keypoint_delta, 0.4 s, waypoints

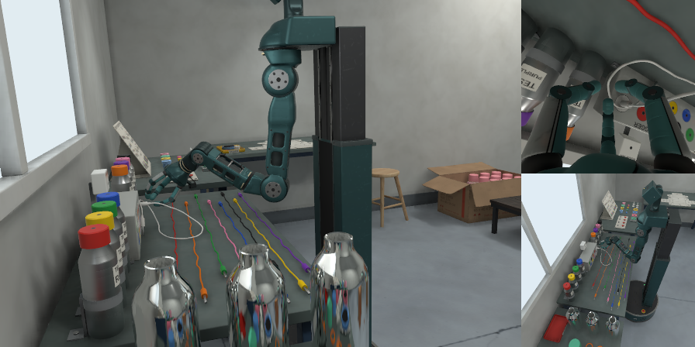R -390 355 1411, -73 66 -19, 25 1 -97, 26, tips 0 -21 152, 18 11 152, -18 11 152. Base. Camera 447, -1 20 98, 100 5 0

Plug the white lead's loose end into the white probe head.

R498538498486485500489484491t500500500i500500500m500500500
